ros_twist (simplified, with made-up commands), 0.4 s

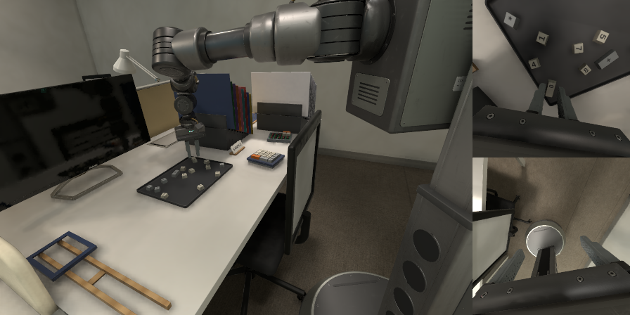R 351 -163 1034, 0 0 -100, 0 -100 0, 110. L 448 622 791, 0 0 -100, -30 95 0, 24. Camera -436 486 1184, 90 -4 -43, -7 -100 -6

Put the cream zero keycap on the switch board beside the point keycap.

right_twist: {linear: {x: 0.000, y: 0.000, z: 0.000}, angular: {x: 0.00, y: 0.00, z: 0.00}}
right_gripper: {position: 0.110}
left_twist: {linear: {x: -0.002, y: -0.002, z: -0.047}, angular: {x: 0.00, y: 0.00, z: 0.00}}
left_gripper: {position: 0.024}
